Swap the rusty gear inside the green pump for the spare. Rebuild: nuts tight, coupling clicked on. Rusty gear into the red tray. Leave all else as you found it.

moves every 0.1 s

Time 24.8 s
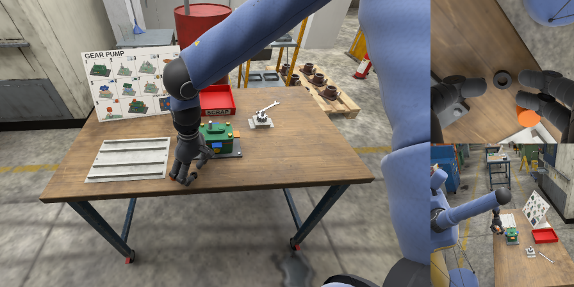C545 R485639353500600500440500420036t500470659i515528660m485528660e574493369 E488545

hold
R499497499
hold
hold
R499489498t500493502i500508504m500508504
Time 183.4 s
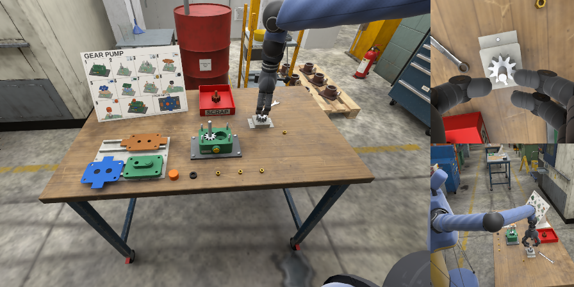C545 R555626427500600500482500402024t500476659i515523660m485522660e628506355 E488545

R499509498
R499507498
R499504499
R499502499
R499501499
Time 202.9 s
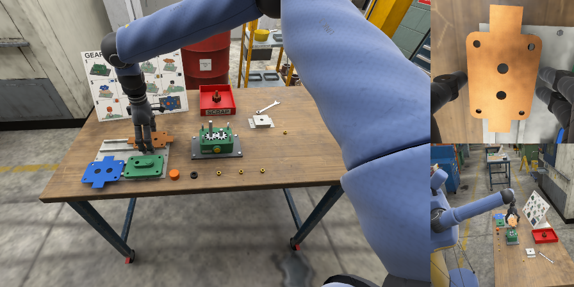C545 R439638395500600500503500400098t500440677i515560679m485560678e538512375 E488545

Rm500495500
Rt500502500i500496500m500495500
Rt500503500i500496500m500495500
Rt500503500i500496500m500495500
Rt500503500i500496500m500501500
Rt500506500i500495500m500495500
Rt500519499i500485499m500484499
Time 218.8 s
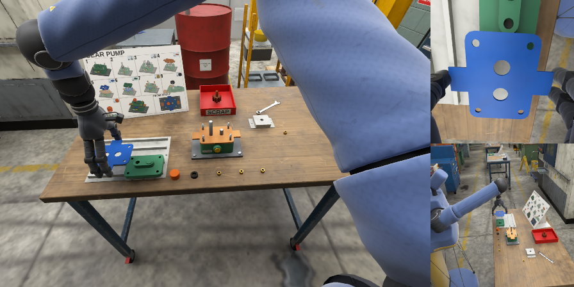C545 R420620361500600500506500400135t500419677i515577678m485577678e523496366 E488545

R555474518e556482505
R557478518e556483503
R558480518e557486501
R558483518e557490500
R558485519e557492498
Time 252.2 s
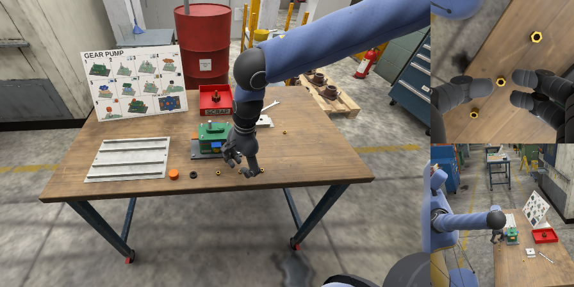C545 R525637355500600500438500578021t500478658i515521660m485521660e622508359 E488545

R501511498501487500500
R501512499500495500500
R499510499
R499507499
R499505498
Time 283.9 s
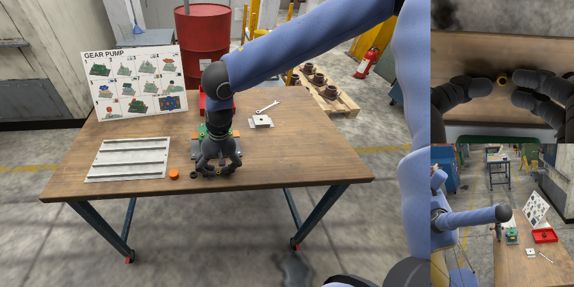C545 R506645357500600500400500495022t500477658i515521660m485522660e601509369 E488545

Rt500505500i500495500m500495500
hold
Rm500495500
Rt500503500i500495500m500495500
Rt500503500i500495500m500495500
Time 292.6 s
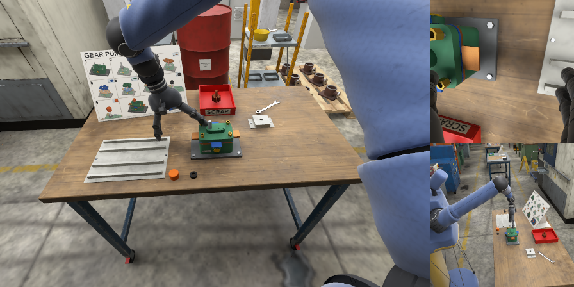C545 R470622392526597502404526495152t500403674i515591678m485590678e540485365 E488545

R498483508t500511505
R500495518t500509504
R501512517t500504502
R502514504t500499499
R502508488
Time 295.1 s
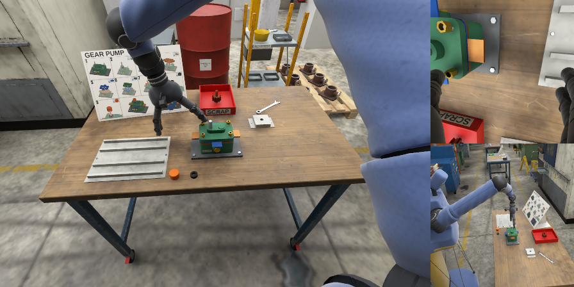C545 R471619396525597502403526495152t500408677i515591678m485590678e541483364 E488545

R498517509500499499500
R502510496
R501503483
R495499477500501501500t500505502
R493493483t500508503e499498499
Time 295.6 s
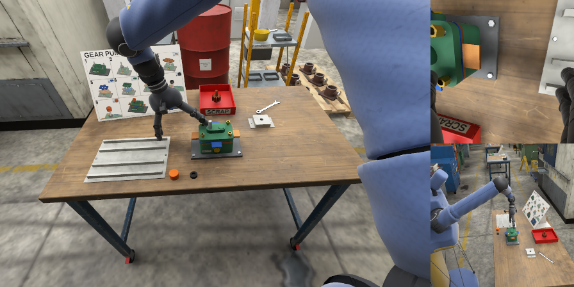C545 R471623392527596501404527494152t500402674i515591678m485590678e540485365 E488545

R496484500t500511505e502493497
R500488514t500509504e502496499
R501505519
R501514511t500499500
R503511495t500499500
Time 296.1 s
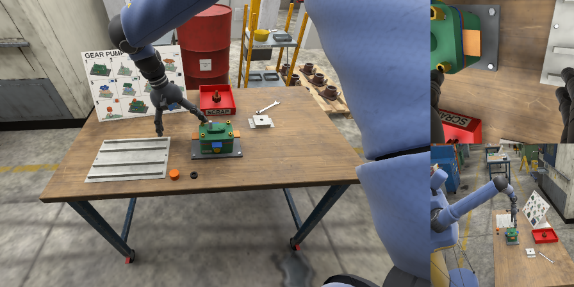C545 R471623398527596501404527494152t500407676i515591678m485590678e539486365 E488545

R501504481
R495499476
R492493483t500507503
R496484500t500510504
R500487514t500509504e502496498
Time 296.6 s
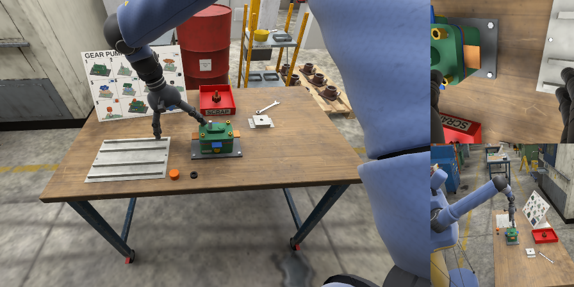C545 R471620394526596502404526495152t500408677i515591678m485590678e540485365 E488545

R501504519t500506502e497507503
R501514510t500499500e496512506
R503510495t500499500e502507504
R500504482
R494499476t500504502
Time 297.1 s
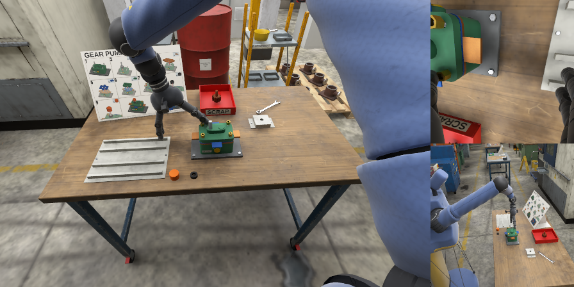C545 R472624394527596501404527494152t500401673i515591678m485590678e539486365 E488545

R492493484t500508504
R497484500t500511505
R500488513t500510504
R500504519t500508502
R500514511t500499499
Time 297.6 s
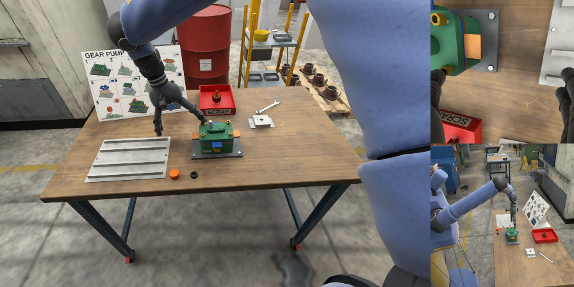C545 R471622398527596501404527495152t500408676i515591678m485590678e540485365 E488545

R503510495e501505503
R501504481
R495499476
R492493483t500507504
R496484500t500510505
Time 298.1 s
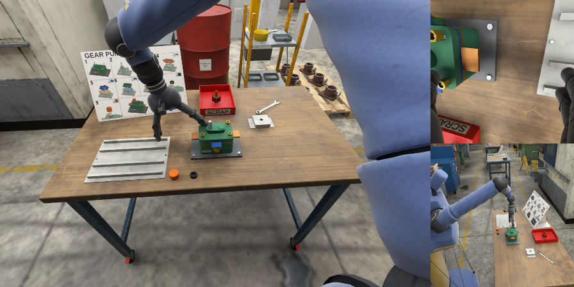C545 R470622392527596502404527494152t500405675i515591678m485590678e539485365 E488545

R500488513t500509504
R500505519t500507503
R501514511t500499500
R503510495t500500499e501506503
R501503481t500502501e506499500
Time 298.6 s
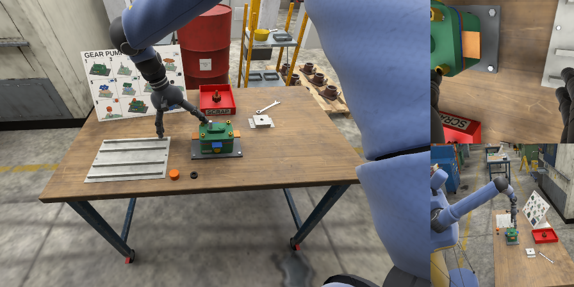C545 R472624396527596501404527494152t500404675i515591678m485590678e539486365 E488545

R495499476
R492492483t500507503
R496484500t500510504
R500488513t500510504
R500505518t500505502
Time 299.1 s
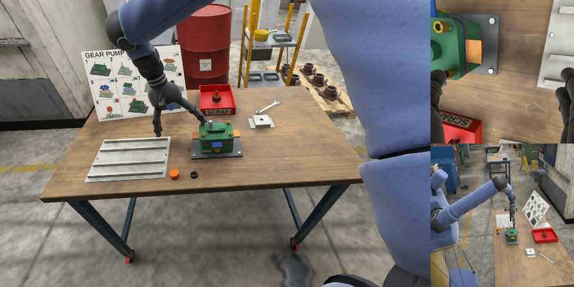C545 R471620396526597501404526495152t500411678i515591678m485590678e540484364 E488545

R500514511t500499500
R502510495t500499500
R501504482t500502501e506500501
R495499476
R493492483t500508504
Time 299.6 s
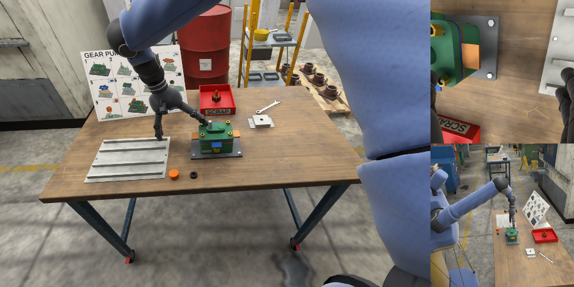C545 R471623392527596501404527494152t500401674i515591678m485590678e539485365 E488545

R498484498t500510505
R503482507t500509504
R503489506
Rt500499499
hold
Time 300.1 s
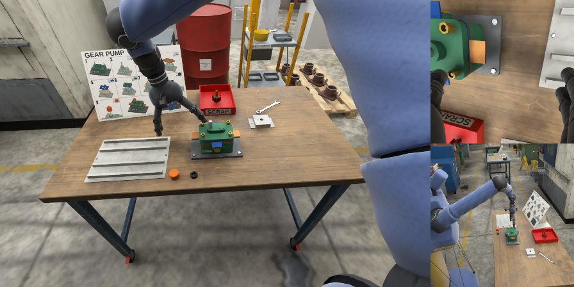C545 R472618394526597501404526495152t500411678i515591678m485590678e541483364 E488545

Rt500497499
Rt500498499
R499501500
R497510507
R496518513
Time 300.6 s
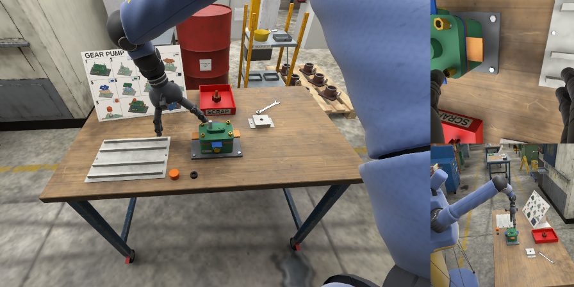C545 R471621397526597501404526495152t500407676i515591678m485590678e541484365 E488545

R499515503e496510505
R502506489
R499499478501500501500t500505503
R493497478t500507504
R494489492t500510505
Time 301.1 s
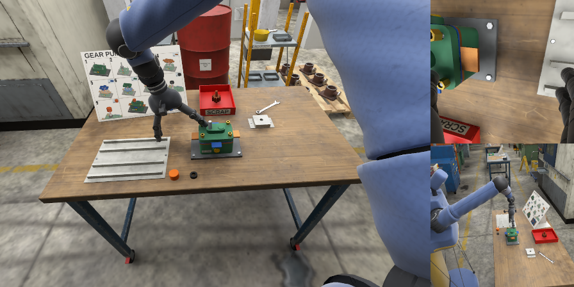C545 R470623392526596502404526494152t500403675i515591678m485590678e539486365 E488545

R499484508t500511505
R501495518
R500511517t500504501
R501513503t500499499e497509504
R502508488
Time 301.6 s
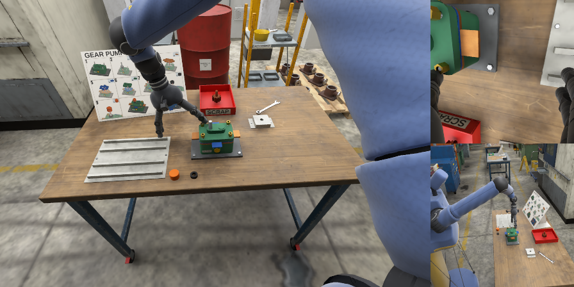C545 R472624397527596501404527494152t500406676i515591678m485590678e539486365 E488545

R499500477
R493497477
R493488491t500510505
R498483508t500510505
R500495518t500508504
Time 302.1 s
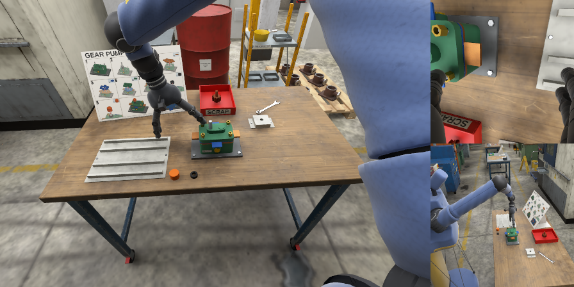C545 R471620395526597502404526495152t500411678i515591678m485590678e540484365 E488545

R501512517t500502501
R502514503t500497499e497510505
R502507487t500501500e505502502
R498500477t500502500e505499500
R493496477t500506502
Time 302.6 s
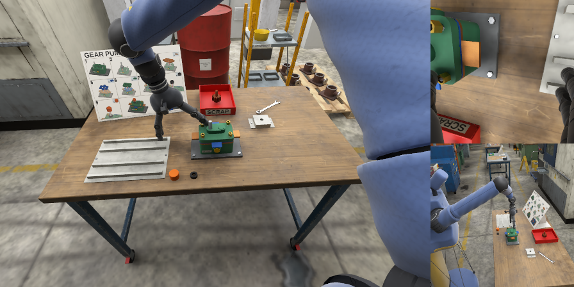C545 R472624394527596501404527494152t500401673i515591678m485590678e540486365 E488545

R494488492t500510504
R498483508t500510504
R500495517t500508503
R500511516t500501501
R502514503t500497500
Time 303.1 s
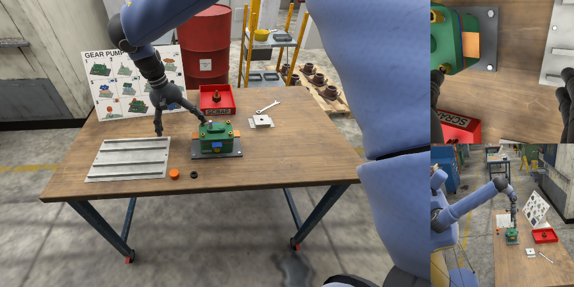C545 R471623398526596501404527495152t500406676i515591678m485590678e539486365 E488545

R503507488t500501501
R499501478e504498500
R493496478t500507503
R493488492t500509504
R498483508t500510504
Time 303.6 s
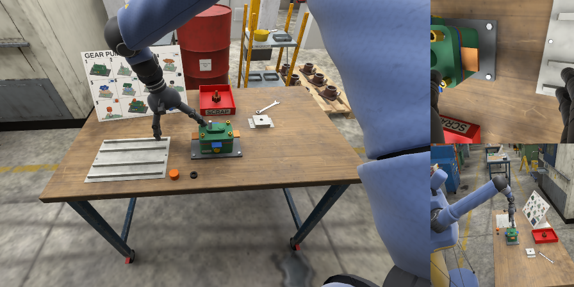C545 R470621393526596502404526495152t500407676i515591678m485590678e539485365 E488545

R501495517t500508503
R501511516t500501501
R502514503t500497499
R502507488
R498500478t500504501
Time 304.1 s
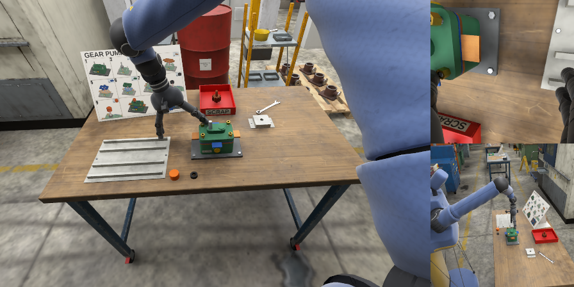C545 R472624395527596501404527494152t500402674i515591678m485590678e540487365 E488545

R492496478t500507503
R493488492t500510504e499495497
R498483508t500510505e501491495
R501494518
R500511516t500501501
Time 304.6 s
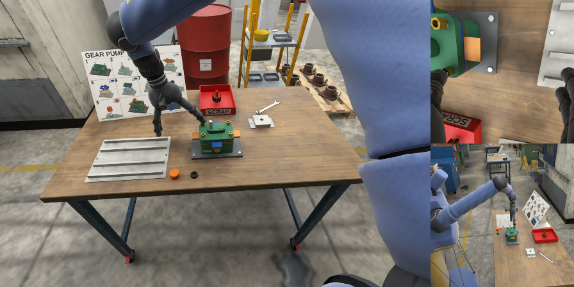C545 R471621397526597501404526495152t500410678i515591678m485590678e540484365 E488545

R502514503t500497499
R502507488t500501500
R498500478
R493496477t500507503
R495488490t500510504
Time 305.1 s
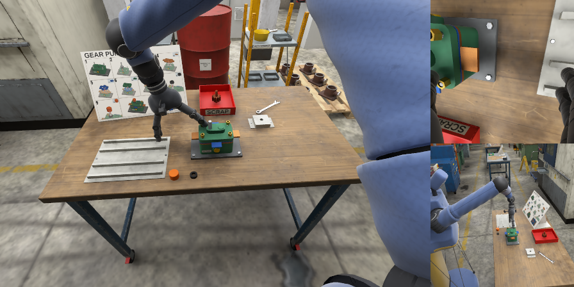C545 R470623392526596502404526494152t500404675i515591678m485590678e539486365 E488545

R501482505t500510504e505491496
R503485509t500507503
R502493503t500500501
Rt500497499
hold
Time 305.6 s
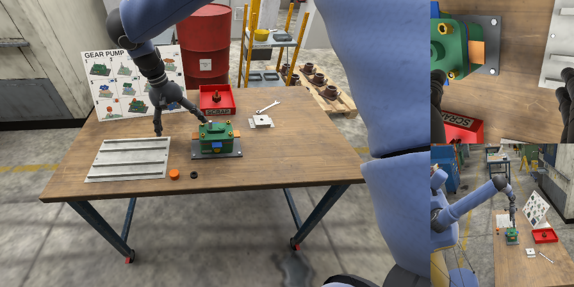C545 R472619394526597501403526495152t500410678i515591678m485590678e541483364 E488545

hold
hold
R506491500
R514485503
R530485507
R542492509e535495500
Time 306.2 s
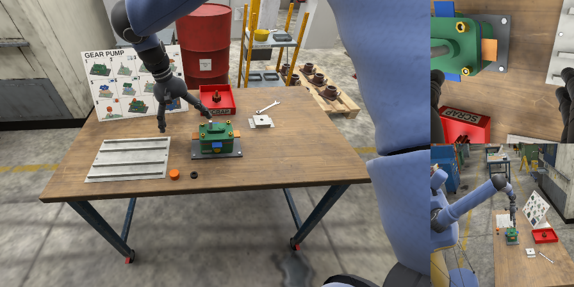C545 R476615395526597502403526495152t500408677i515591678m485590678e548480363 E488545

R547501511e537499501
R542510510e531505503
R527519506e518512507
R512523501
R504516492
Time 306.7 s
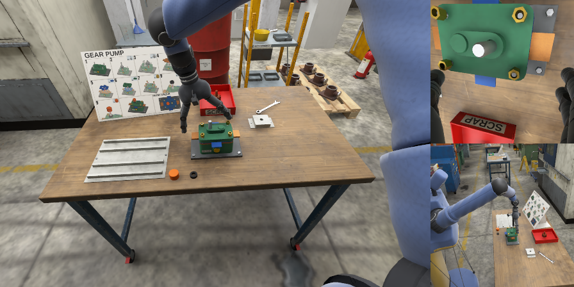C545 R495621400525597501403525495152t500408677i515591678m485590678e561482364 E488545

R504506484
R499500478
R493497478t500506503
R494489492t500508504
R499483508t500509504
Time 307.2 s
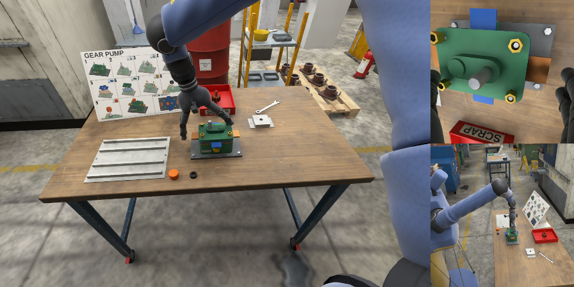C545 R495622393526597502404526494152t500404675i515591678m485590678e562482364 E488545

R500495518t500507503e499501501
R500511517t500502501e493510506
R501513504t500498499
R502507488
R498501479
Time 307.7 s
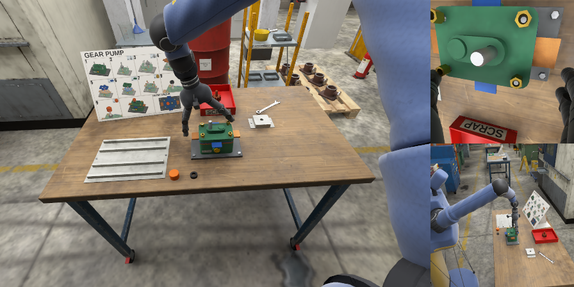C545 R497623397527596501404527494152t500403674i515591678m485590678e562483364 E488545

R493497478t500506503
R493488492t500509504
R498483508t500510505
R500495517t500507503e499501501
R500512516t500502501e494510506
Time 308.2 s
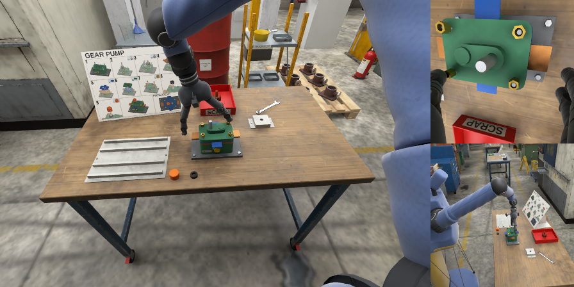C545 R496620397526597501404526495152t500411678i515591678m485590678e562481364 E488545

R501513503t500498499
R502507488
R499501478
R493497478t500506502
R493489492t500509504
